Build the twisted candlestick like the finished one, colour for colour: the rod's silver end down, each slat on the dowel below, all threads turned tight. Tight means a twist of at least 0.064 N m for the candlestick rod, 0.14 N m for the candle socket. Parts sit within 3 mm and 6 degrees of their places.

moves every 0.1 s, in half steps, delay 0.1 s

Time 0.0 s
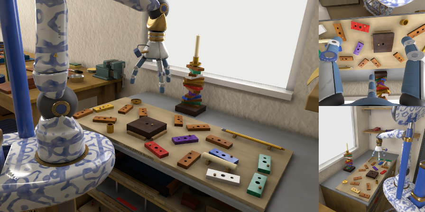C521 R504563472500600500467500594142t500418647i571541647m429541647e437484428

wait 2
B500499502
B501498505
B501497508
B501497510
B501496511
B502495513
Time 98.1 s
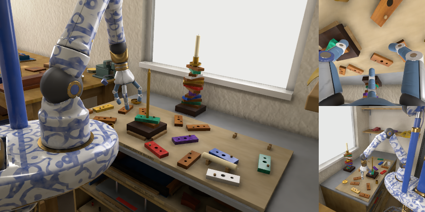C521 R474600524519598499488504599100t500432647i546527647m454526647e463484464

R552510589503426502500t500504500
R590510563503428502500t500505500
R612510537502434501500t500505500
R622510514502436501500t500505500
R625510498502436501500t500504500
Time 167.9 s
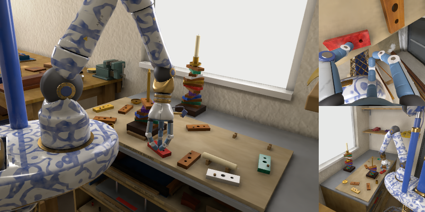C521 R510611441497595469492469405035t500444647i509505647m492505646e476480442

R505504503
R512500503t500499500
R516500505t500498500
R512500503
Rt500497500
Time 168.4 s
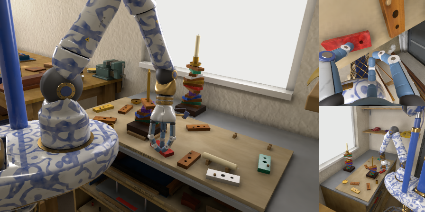C521 R513612442497595470492470405035t500444647i509505647m492505646e478481443

R500500500
hold
hold
Rt500500499
R500498500t500501500
R500486500t500502500
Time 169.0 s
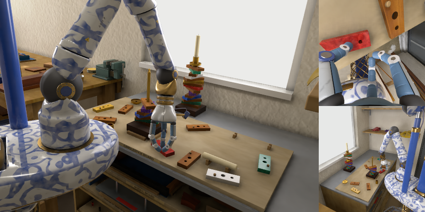C521 R513612442498595470492470405036t500443646i509505647m492505646e478481443

R497470501500506500500
R490458501500524500500
R486454503500536500500
R486464503500534500500
R489478502499526502500
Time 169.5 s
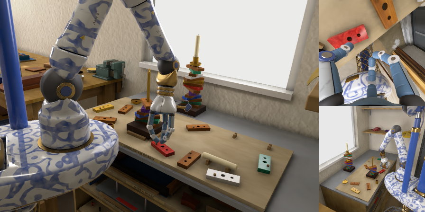C521 R510602443492595471472470409035t500444646i509505647m492505646e471477439

hold
R500498500
R500500500500500500500
hold
R500502500
R500510500
R502522501500502500500
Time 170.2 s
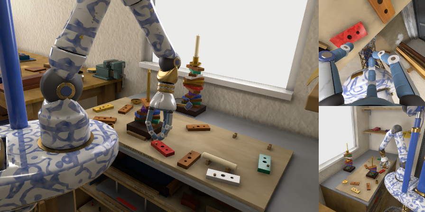C521 R510601443490595471467469411035t500444646i509505647m492505646e471477439

R502538504
R502544504
R501538503
R500526500
R502514501
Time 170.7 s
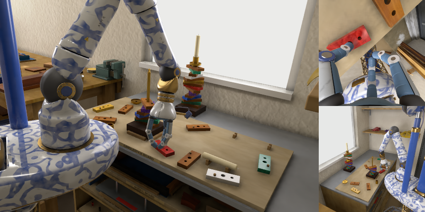C521 R510610443489595471466469411035t500444646i509505647m492505646e478481443

R508504503
R514500504t500499500
R516500505t500498500
Rt500497500
Rt500496501
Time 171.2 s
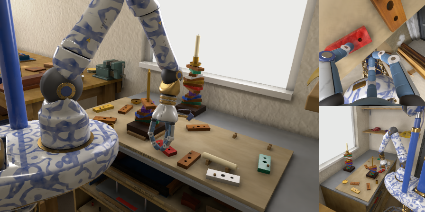C521 R512612444489595471466469411034t500445646i509505647m492505646e480483444

Rt500496501
hold
Rt500499500
Rt500501499
Rt500502499
R500496500t500503498
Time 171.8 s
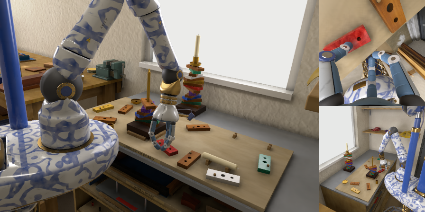C521 R513612444489595472466470411036t500442647i509505647m492505646e480483444

R500484500t500503499
R497472501500506500500
R492458505500522500500t500499501
R488454507500536500500
R488462507500534500500
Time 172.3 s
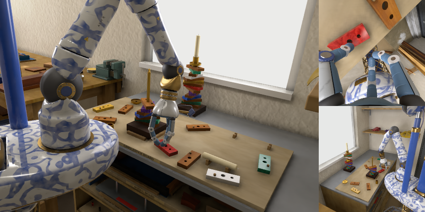C521 R512606445488595472460470413034t500445646i509505647m492505646e476480442

R491478506499524502500
R496490502499512502500
hold
hold
R500508500
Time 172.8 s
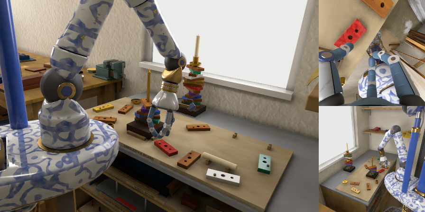C521 R510601446482595475445469422035t500444646i509505647m492505646e473478440

R500516500
R500528500e522510502
R500538500e529514507
R500540500
R500532500
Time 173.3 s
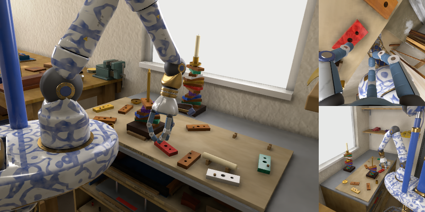C521 R510607446482595474445469422035t500444646i509505647m492505646e479482443

R500522500
R502514501
R504506500
R508502503
R512500503t500498500
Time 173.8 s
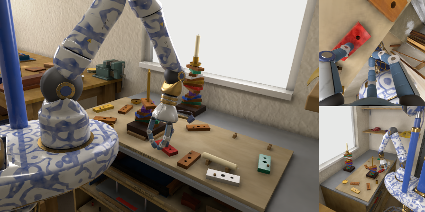C521 R510612446482595475445469422034t500445646i509505647m492505646e481483444

R514500504
R508500503500502500500t500497500
Rt500497501
Rt500497501
hold
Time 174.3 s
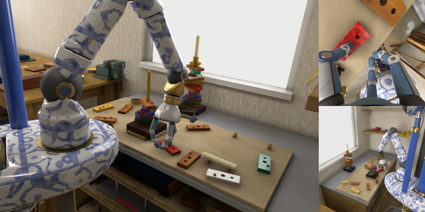C521 R512612447482595475444469423035t500443647i509505647m492505646e482484444

hold
R500496500t500499499
R500486500
R500468500t500501498
R500452500t500502500
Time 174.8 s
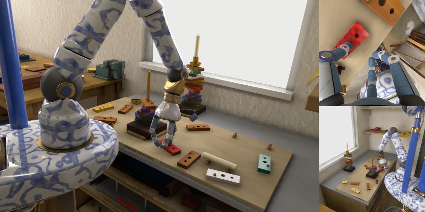C521 R513608447482595475444469423036t500442646i509505647m492505646e480483443

R500454500
R502468501
R502482501
hold
hold
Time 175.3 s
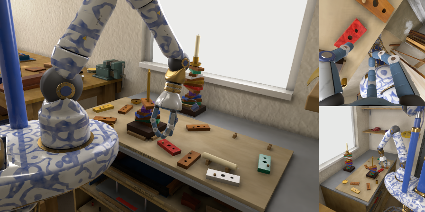C521 R513601447482595475444469423035t500444647i509505647m492505646e475479441

R499510502
R499522502
R501536503
R502544501500498500500
R500540500
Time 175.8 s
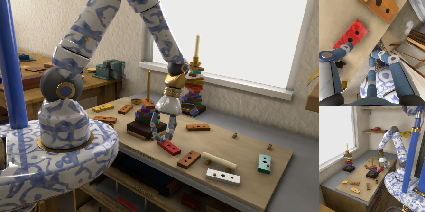C521 R513607448482595475445469423035t500444647i509505647m492505646e478481443

R500528500
R503516502
R507506504
R513502506
R516500505t500497500
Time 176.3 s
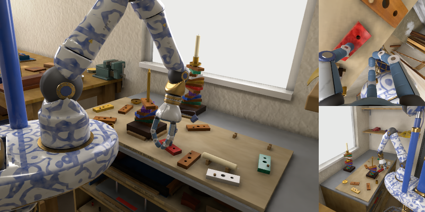C521 R514612448482595475445469422034t500446647i509505647m492505646e483485446

R511500502t500495500
Rt500494500
Rt500494500
hold
Rt500497500
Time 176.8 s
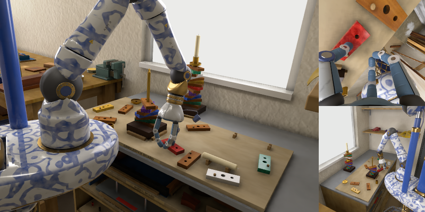C521 R515612449482595475445469422036t500442647i509505647m492505646e484485446

Rt500499500
Rt500501500
R503502502t500502500
R508502505t500502500
R520500513t500501500
R532500521t500499500
R540500526t500497500
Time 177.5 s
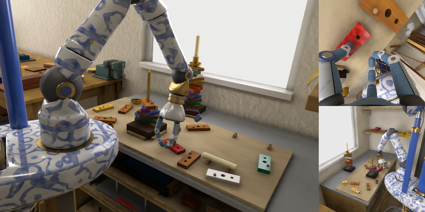C521 R518612450482595475445469422034t500445647i509505647m492505646e485486447

R544500528t500495500
R545500529t500494500e526524507
R545500529t500494500
R546502528
R544502528t500498501
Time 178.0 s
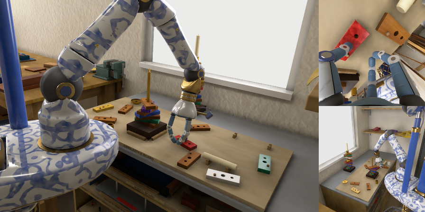C521 R530612458482595475445469422037t500441647i509505647m492505646e492494450

R535502523t500500501
R524502515t500503500
R512502508t500503499
hold
Rt500500499
